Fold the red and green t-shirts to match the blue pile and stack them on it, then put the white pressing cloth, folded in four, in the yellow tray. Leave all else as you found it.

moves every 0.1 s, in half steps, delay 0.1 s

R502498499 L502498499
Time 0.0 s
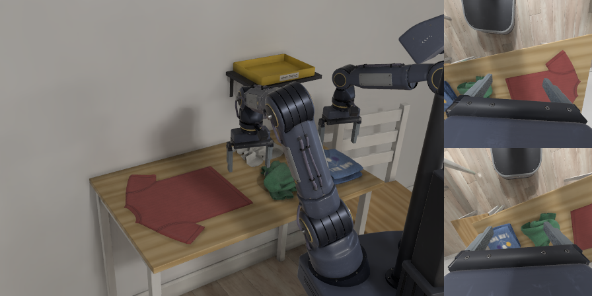C528 R602694613500600500403500476110e657616560 L527699578500600500403500476110e542616505

B502503502
B509510508
R499500498 B517519516
B525528522
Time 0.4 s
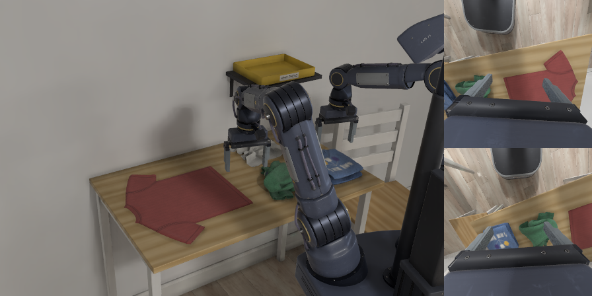C528 R598694614500600500403500474110e654617562 L523698578500600500403500474110e540616505

B531537528
B536543534
B539547537
B541549538
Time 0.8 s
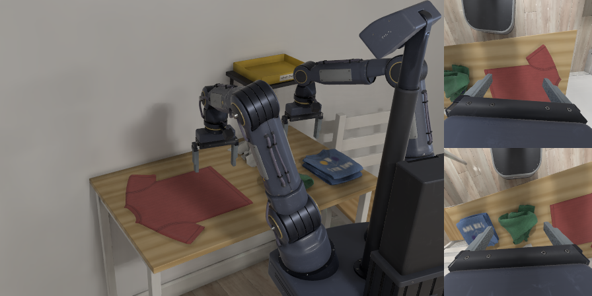C528 R572694620500600500406500467110e632617572 L501698578500600500406500467110e522616507

B540549538
B538546537
B534541532
B530535528
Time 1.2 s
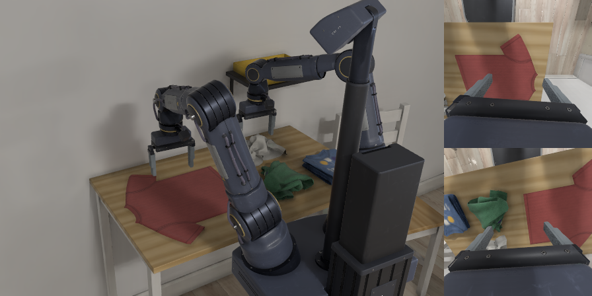C528 R531694624500600500411500455110e600617584 L465699574500600500411500455110e499616506

B522526521
B514516513
B507507506
hold
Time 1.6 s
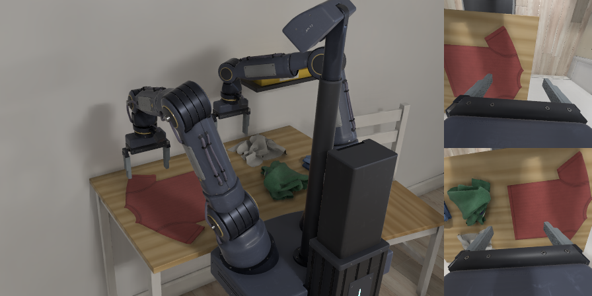C528 R513694625500600500413500451110e581616588 L450699571501600500413500451110e485615505

hold
hold
hold
R495504513500486500494 L499504527500514500494
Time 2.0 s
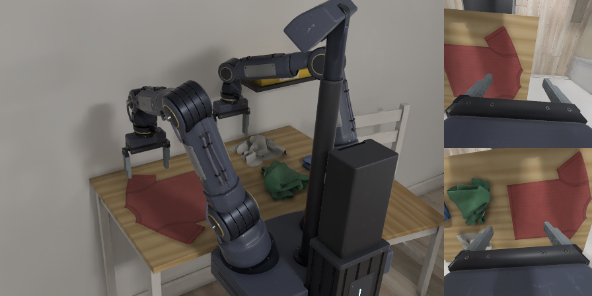C528 R513694625500600500413500451110e580616589 L450698571500600500413500451110e484616505

R489508527500472500487 L498510553500528500487
R487514534500466500500 L496514564500534500500
R486518532500466500487 L494516562500534500480
R487518531501466502500 L496516561501532502500
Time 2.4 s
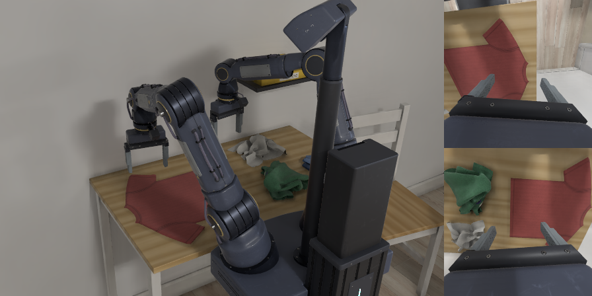C528 R510697630500600500425500434091e577619592 L449701582501600499405500469093e480617513

R487520531501466502493 L493520561501532502493
R489522530500466500500 L493522561501534502500
R489524530500466500494 L492522559500534500494
R489528530500466500500 L492524559502534499500
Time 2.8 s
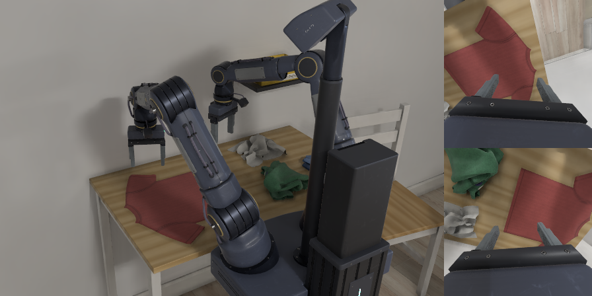C528 R507702637500600500443500418077e573622598 L447706595500600499400500493077e475620525

R489528530500466500493 L491526557502532499493
R489530527500466500500 L490528556501532502500
R491532528501468502493 L490528553501532502493
R489534530501466502500 L492530555501534502500
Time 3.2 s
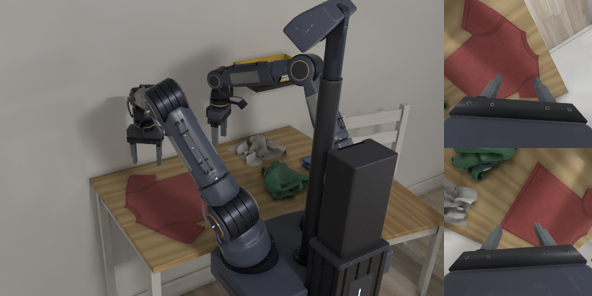C528 R504708643501600500466500406064e569627603 L444712607500600499402500517064e469626536

R491532528500466500493 L490530553501532502494
R492534527500466500500 L488532552500534500500
R491536526500466500494 L488532552500534500493
R491536526501466502500 L488534552503532501500
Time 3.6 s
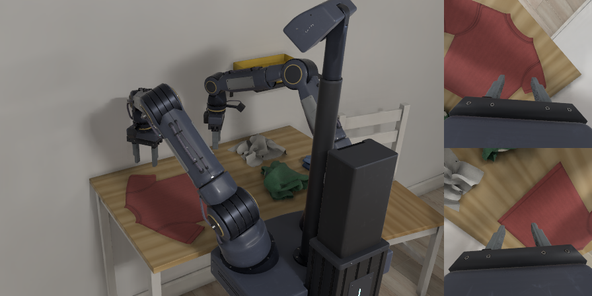C528 R502716650501600500491500400050e566633609 L441719619501600499409501542051e465633547

R491536526501468502495 L487534548503532501495
R492538527500468500500 L487536548500532500500
R492544527500470500496 L485538549500530500496
R494548526500472500500 L485544549501528502500
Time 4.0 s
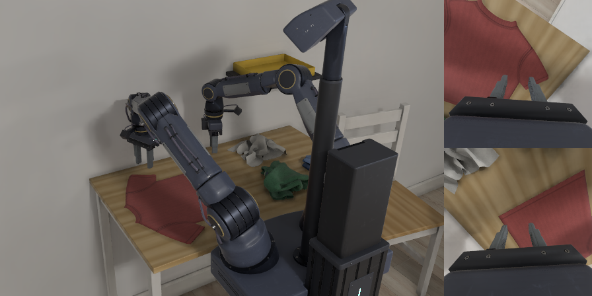C528 R499724656501600500516500401041e562639615 L438727630501600499422501562041e462643558

R495550525501472502496 L486544546501528502496
R495554525501470502500 L486546546501528502500
R495558525500470500495 L483550546501530502495
R494558526500472500500 L484554543500530500500
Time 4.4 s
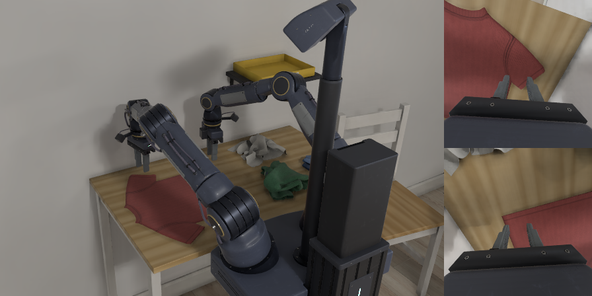C528 R498736662500600500537500407032e559647620 L435737641500600499436501577032e460656568

R496556522501474502500 L484550540500526500500
R499536513501484502500 L491530526501516502500
L498508508
hold
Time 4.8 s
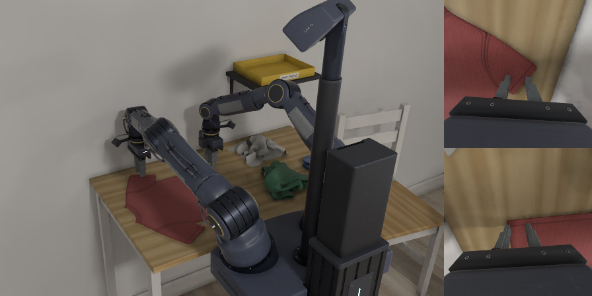C528 R497746666500600500550500414032e557656625 L432746648500600499449501586032e461671577

R502498499500500500500
hold
hold
hold
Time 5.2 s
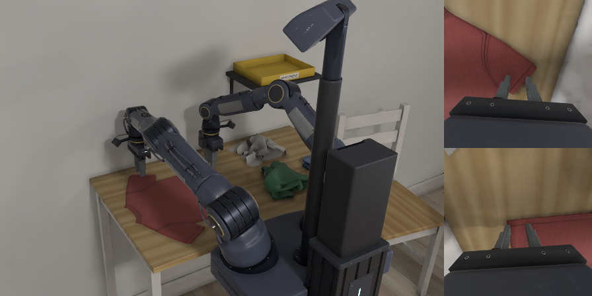C528 R497746666500600500550500414032e557656625 L432746647500600500449500586032e461671576

hold
R503496498 L503498498
L504496495
hold
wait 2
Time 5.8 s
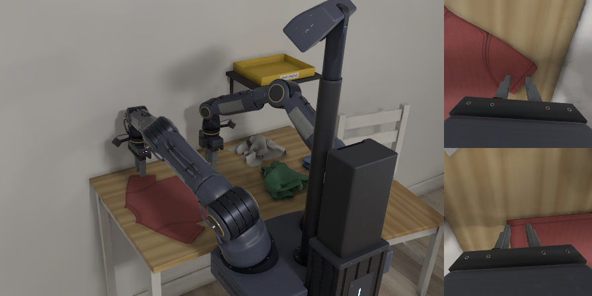C528 R497745666500600500550500414032e557655625 L432745647500600500449500586032e461670576

R501500497 L502500499
R501504497 L501506497
R501508494 L499508496
R502510496 L498510494502500499500
R501508497 L498508494
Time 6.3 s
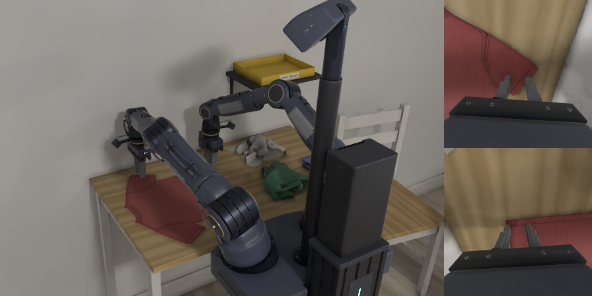C528 R497746665500600500550500414032e557656625 L432747647500600500449500586032e461670576

R501508497 L498508497
R501506497 L499504498
L501502497
hold
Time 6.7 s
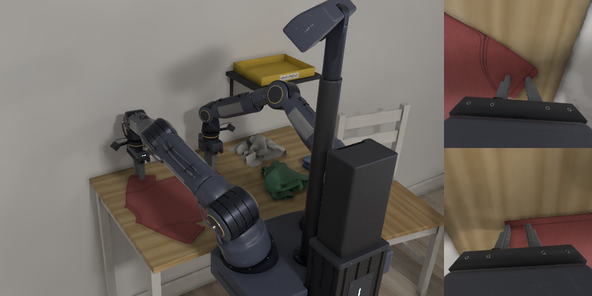C528 R497748665500600500550500414032e556657625 L431749646500600500449500586032e460671575

hold
hold
R502500499 L503500498
R502504499 L503502498
R502506499 L502504499
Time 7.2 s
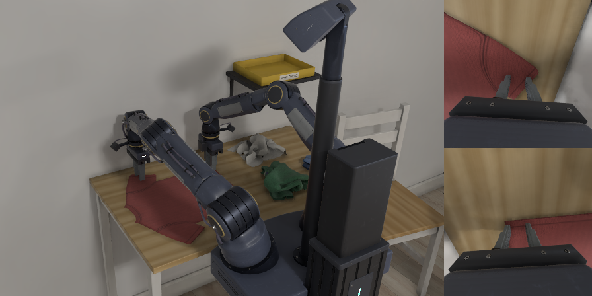C528 R497749665500600500550500414032e556657625 L431749646500600500449500586032e460671575

R502506499 L502506499
R502504499 L501506497
R503504498 L502504496
R503504498 L503504498
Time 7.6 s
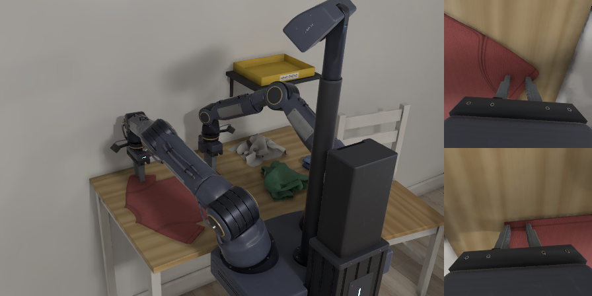C528 R497750665500600500550500414032e556658625 L431750646500600500449500586032e460672576

R502506499 L502504499
R502506499 L502506499
R502506499 L502506499
L502506499
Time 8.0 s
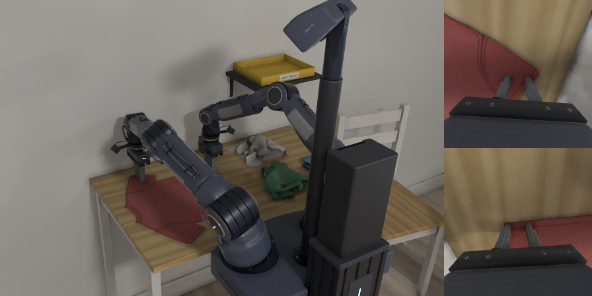C528 R497751665500600500550500414032e556658625 L431751646500600500449500586032e460672576

hold
hold
R502506499500500500495 L502506499500500500495
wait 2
R502504499
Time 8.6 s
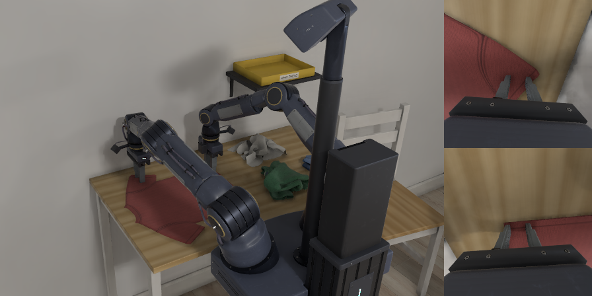C528 R497751665500600500550500414032e556658625 L431751646500600501449500586032e460672576

hold
hold
R502504499500498500495 L503504498500502500496
hold
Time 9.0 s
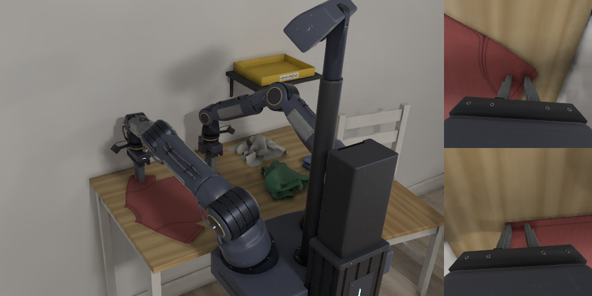C528 R497751665500600500550500414023e556658625 L431751646500600501449500586023e460672576

R503504498500500500500
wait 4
L501506497
hold
hold
R502506499
L503504498
hold
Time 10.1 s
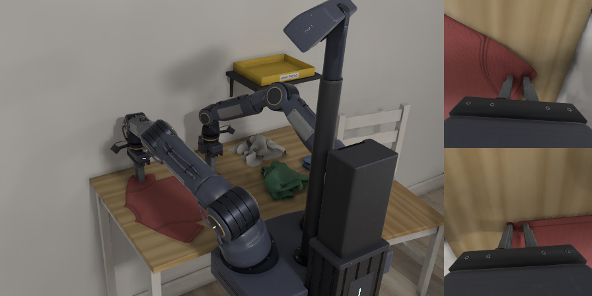C528 R497751665500600500551500414022e556658625 L431751646500600501450499586023e460672576

L502506499
R503504498
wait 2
L502504496
hold
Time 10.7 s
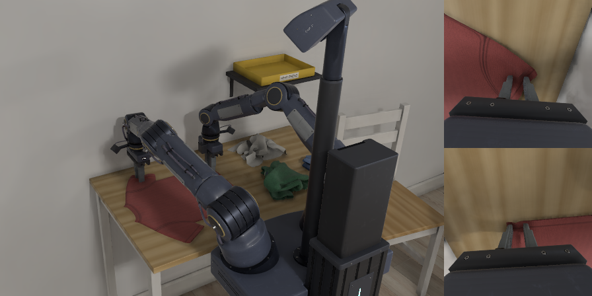C528 R497751665500600500551500414022e556658625 L431751646500600501450500586023e460672576

hold
hold
L502506499
hold
R502506499
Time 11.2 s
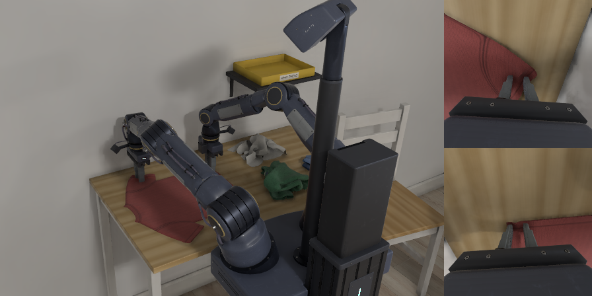C528 R497751665500600500551500414022e556658625 L431751646500600501450500586023e460672576

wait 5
R503504498
hold
L502504496
hold
hold
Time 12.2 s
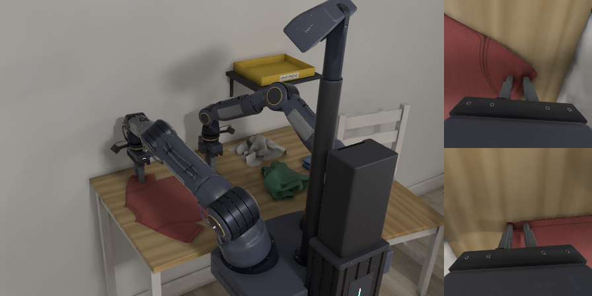C528 R497751665500600500551500414022e556658625 L431751646500600501450500586023e460672576

hold
L502506499
R502506499
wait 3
R503504498
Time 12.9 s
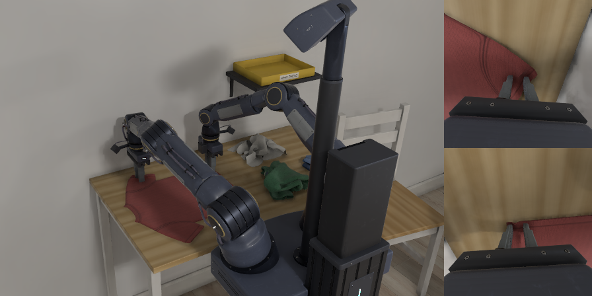C528 R497751665500600500551500414022e556658625 L431751646500600501450500586023e460672576

hold
hold
L502504496
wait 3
R502506499 L502506499
hold
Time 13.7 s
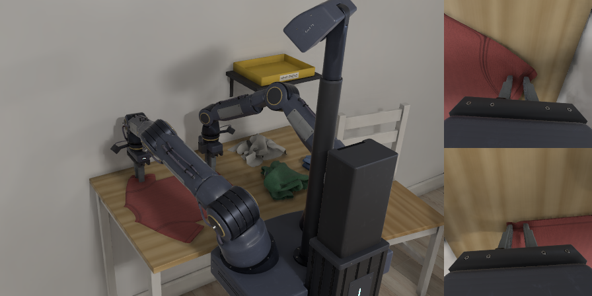C528 R497751665500600500551500414022e556658625 L431751646500600501450499586023e460672576

R503504498
R503504498500500500496 L502506499500500500495
hold
R502506499500500500496
L502504496
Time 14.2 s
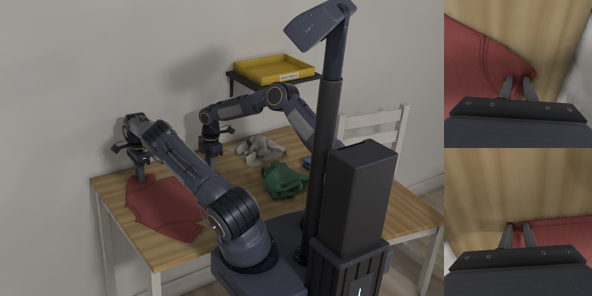C528 R497751665500600500551500414022e556658625 L431751646500600501450500586023e460672576

hold
R503504498500500500497
L502506499
hold
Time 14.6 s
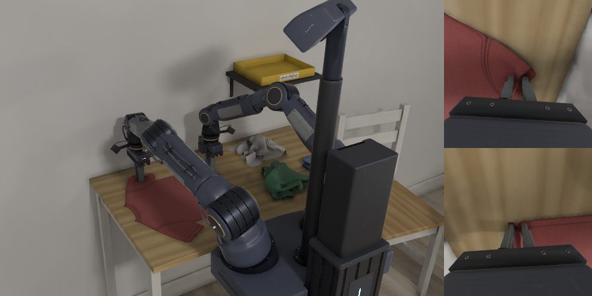C528 R497751665500600500551500414016e556658625 L431751646500600501450499586018e460672575

R503504498500500500497 L502506499498500501495
hold
R502506499 L502504496500500500500
hold
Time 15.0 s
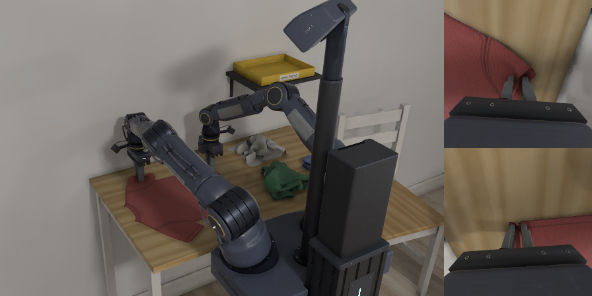C528 R497751665500600500551500414013e556658625 L431751646500600500450500586018e460672576

L502506499
R502504499
R502504499500500500496 L502506499500500500496
hold
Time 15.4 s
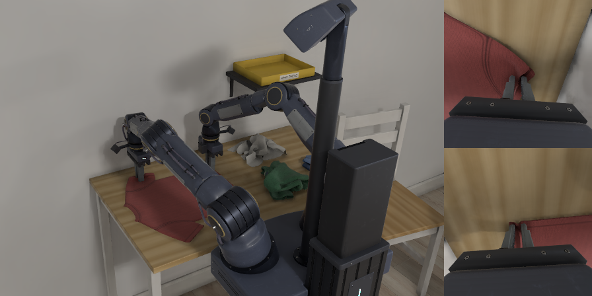C528 R497751665500600500551500414013e556658625 L431751646500600501449500586009e460672576

hold
R502506499
hold
hold
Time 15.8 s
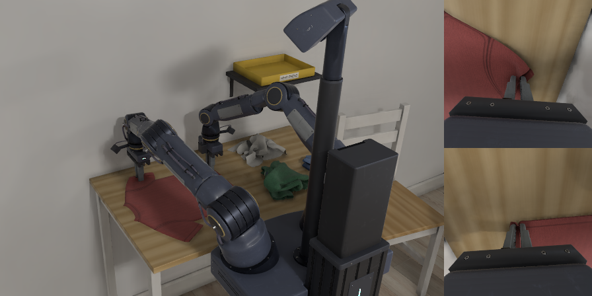C528 R497751665500600500551500414009e556658625 L431751646500600501449499586009e460672576

R502504499500500500497 L502504499500500500497
hold
R502504499500500500503 L503506498
hold
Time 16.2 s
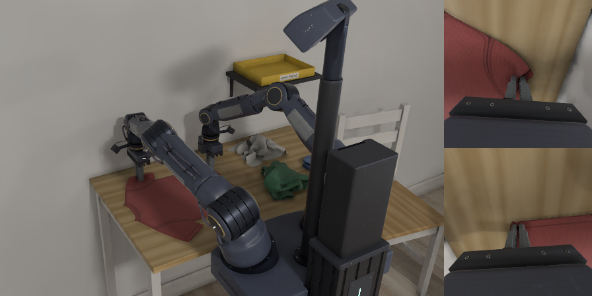C528 R497751665500600500551500414004e556658625 L431751646500600501449499586004e460672576

R503506498500500500495
R503504498
hold
hold
R502506499
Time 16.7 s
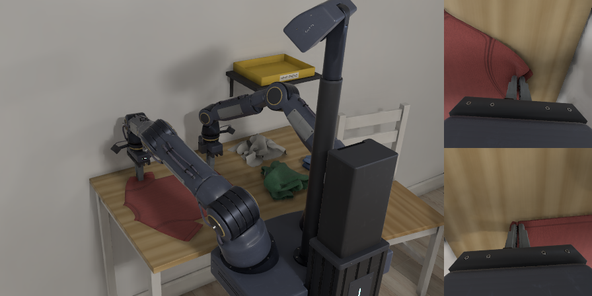C528 R497751665500600500551500414003e556658625 L431751646500600501449499586004e460672576

hold
hold
R502504499
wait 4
R502506499
hold
R503504498
hold
hold
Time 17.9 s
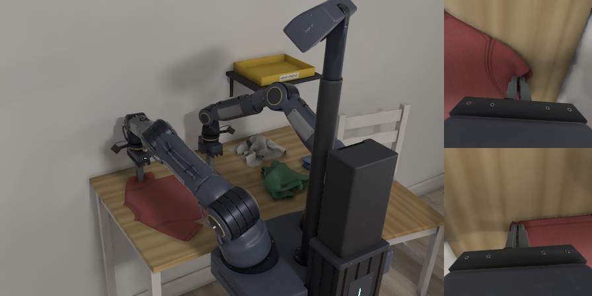C528 R497751665500600500551500414003e556658625 L431751646500600501449499586004e460672576

R502506499
hold
hold
R502504499
hold
hold
hold
hold
R502506499
hold
hold
R502504499
hold
hold
hold
hold
hold
R502506499
hold
R502504499
hold
hold
hold
hold
hold
R502506499
hold
R502504499
hold
hold
hold
hold
hold
R502506499
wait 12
R504494495 L505486489497500499500
R505486494 L509466484
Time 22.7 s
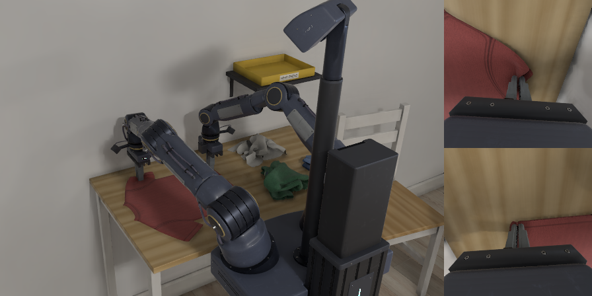C528 R497751665500600500550500414003e556658625 L431751646500600501449499586004e460672576

R507480493504498502500 L512450479502500503500
R508482490508498504500 L515448475508500504500
R506484491510500508500 L517452471511500505500
R505486489510500508500 L518458470511500505500
